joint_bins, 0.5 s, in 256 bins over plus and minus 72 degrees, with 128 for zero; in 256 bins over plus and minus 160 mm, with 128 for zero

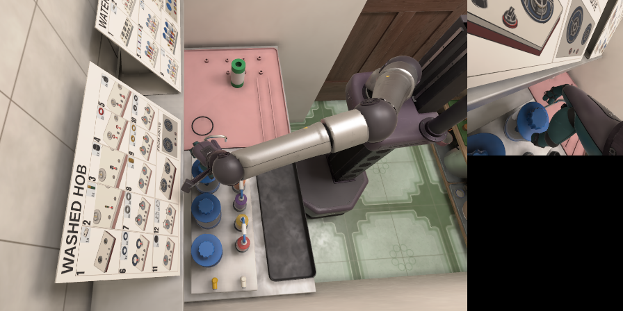R joints -42 65 -47 49 5 71 83, 697 170 1033, 0 0 -100, 42 -91 0, 72, tips 15 4 124, 24 91 126, 6 90 125, -10 40 66, -22 39 60. Torso joints 747. Base. Camera 678 491 1881, -8 -37 -92, -99 14 3

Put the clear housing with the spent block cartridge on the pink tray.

127 131 129 131 128 124 130 144 128 132 128 128 124 128 128 123 128 128 128 128 128 128 128 128 128 128 128
